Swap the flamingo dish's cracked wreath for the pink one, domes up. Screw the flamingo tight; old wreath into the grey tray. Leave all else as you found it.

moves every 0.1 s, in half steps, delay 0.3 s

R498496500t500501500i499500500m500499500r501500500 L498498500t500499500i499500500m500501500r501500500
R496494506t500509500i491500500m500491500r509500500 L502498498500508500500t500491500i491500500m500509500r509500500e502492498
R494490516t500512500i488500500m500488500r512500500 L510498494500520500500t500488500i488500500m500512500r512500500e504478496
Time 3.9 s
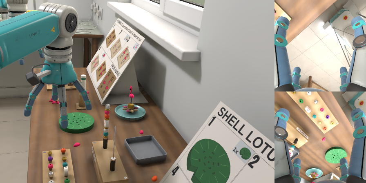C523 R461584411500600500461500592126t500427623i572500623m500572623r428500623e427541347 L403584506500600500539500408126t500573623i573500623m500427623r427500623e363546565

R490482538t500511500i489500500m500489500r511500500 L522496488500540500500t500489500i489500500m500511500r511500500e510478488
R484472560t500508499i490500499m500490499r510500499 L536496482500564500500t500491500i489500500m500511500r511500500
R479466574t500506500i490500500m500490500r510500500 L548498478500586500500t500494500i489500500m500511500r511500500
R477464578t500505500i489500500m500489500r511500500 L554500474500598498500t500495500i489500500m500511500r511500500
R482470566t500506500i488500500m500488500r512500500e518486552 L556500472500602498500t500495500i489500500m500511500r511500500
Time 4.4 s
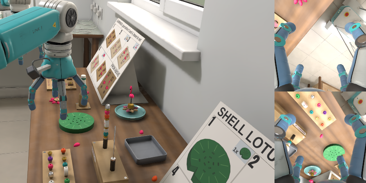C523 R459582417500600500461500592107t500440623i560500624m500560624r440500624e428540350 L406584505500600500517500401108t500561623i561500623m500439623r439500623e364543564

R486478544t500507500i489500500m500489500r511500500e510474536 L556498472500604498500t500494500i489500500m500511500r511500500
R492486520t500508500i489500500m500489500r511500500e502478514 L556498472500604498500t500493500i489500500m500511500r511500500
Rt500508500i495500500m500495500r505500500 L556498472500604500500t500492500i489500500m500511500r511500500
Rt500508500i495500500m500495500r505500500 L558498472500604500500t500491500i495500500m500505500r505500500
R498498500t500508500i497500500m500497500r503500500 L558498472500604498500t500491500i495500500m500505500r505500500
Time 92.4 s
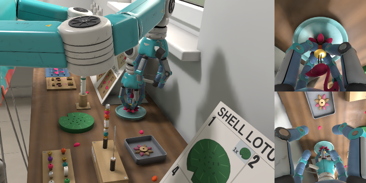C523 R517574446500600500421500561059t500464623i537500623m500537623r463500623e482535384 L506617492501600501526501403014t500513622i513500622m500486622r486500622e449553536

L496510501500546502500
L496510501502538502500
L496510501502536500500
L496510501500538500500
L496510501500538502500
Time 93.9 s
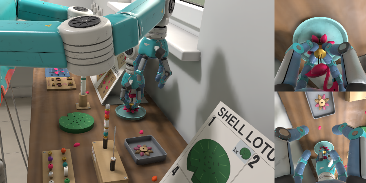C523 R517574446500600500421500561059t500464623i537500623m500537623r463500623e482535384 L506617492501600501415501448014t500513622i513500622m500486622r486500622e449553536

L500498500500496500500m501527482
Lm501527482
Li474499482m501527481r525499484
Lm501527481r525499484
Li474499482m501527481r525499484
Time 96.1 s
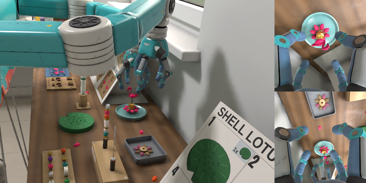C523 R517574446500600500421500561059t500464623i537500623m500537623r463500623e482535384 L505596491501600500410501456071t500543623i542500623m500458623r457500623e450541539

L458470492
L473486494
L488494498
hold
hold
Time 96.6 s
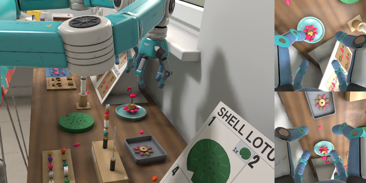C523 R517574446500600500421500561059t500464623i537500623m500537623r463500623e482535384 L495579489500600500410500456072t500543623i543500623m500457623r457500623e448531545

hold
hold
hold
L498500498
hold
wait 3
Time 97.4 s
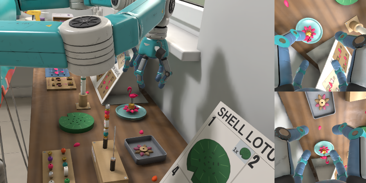C523 R517574446500600500421500561059t500464623i537500623m500537623r463500623e482535384 L493579489500600500410500456072t500543623i543500623m500457623r457500623e448531546

hold
hold
hold
hold
hold
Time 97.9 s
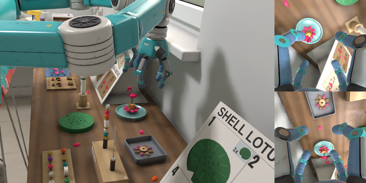C523 R517574446500600500421500561059t500464623i537500623m500537623r463500623e482535384 L493579489500600500410500456072t500543623i543500623m500457623r457500623e448531546

hold
hold
hold
hold
hold
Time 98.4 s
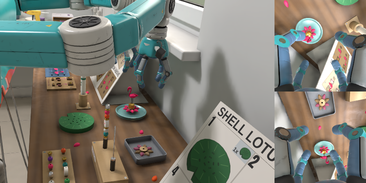C523 R517574446500600500421500561059t500464623i537500623m500537623r463500623e482535384 L493579489500600500410500456072t500543623i543500623m500457623r457500623e448531546

done
